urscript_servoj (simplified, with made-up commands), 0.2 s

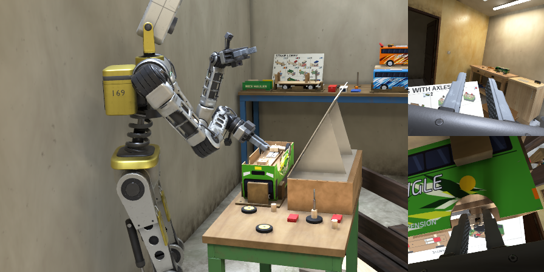R joints 36 -10 -73 82 -24 -103 85, 458 67 137, 77 -28 -57, 35 94 1, 21. L joints 27 8 8 136 -108 69 -19, 410 96 505, 53 -82 22, -83 -55 -7, 31. Torso joints 471. Base. Camera 201 -2053 665, 1 98 -22, 100 -2 -4
right: servoj([0.6311, -0.1791, -1.2739, 1.4385, -0.4248, -1.7951, 1.4838])
right: rq_move(206)
left: servoj([0.4635, 0.1339, 0.1353, 2.3796, -1.8772, 1.1988, -0.3329])
left: rq_move(183)
set_torso([0.471])
set_base([0.000, 0.000, 0.0000])

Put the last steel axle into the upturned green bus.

right: servoj([0.6279, -0.1853, -1.2776, 1.4538, -0.4304, -1.8148, 1.4790])
set_base([0.000, 0.000, -0.0002])
